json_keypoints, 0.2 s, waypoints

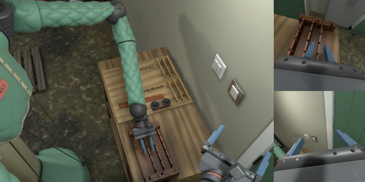R 879 -307 691, 65 75 -12, 76 -65 7, 110. L 683 -63 69, 24 -76 -60, -95 -30 0, 31. Camera 612 -566 1285, 1 58 -81, 100 -2 0
{"right": {"points": [801.2, -397.3, 705.3, 829.6, -265.2, 686.5, 928.5, -349.1, 695.5]}, "left": {"points": [654.5, 28.2, 141.8, 658.7, -70.8, 69.4, 707.5, -55.6, 69.5]}}

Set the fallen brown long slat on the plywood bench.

{"right": {"points": [801.4, -397.4, 705.0, 829.8, -265.2, 686.2, 928.7, -349.2, 695.3]}, "left": {"points": [644.6, 41.0, 168.8, 647.3, -61.1, 96.7, 712.8, -35.1, 96.6]}}
